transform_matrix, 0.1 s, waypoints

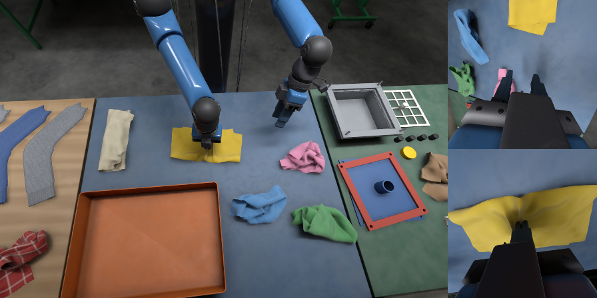R 434 -13 15, 0 0 -100, -4 -100 0, 3. L 384 225 134, 33 -18 -93, -94 1 -34, 41. Base. Camera 738 10 704, -39 5 -92, 0 100 6
right matrix: 0.999 -0.040 0.000 0.434 -0.040 -0.999 0.000 -0.013 0.000 0.000 -1.000 0.015; gripper: 0.003
left matrix: -0.071 -0.940 0.333 0.384 -0.984 0.013 -0.175 0.225 0.161 -0.340 -0.927 0.134; gripper: 0.041
base: 0.000 0.000 0.000

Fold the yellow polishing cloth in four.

right matrix: 0.999 -0.040 0.001 0.434 -0.040 -0.999 0.001 -0.013 0.001 -0.001 -1.000 0.016; gripper: 0.006
left matrix: -0.073 -0.936 0.343 0.384 -0.984 0.011 -0.178 0.225 0.163 -0.351 -0.922 0.134
